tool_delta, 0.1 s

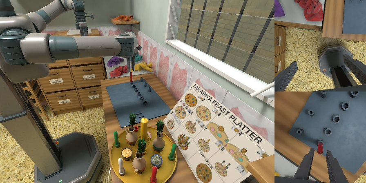R -52 491 1018, 0 100 0, -69 0 -72, 34. L -401 308 1083, 0 100 0, 51 0 -86, 128. Base. Camera 633, 0 57 82, 100 0 0

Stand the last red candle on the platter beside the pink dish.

R500500528 L500500500 B500500500
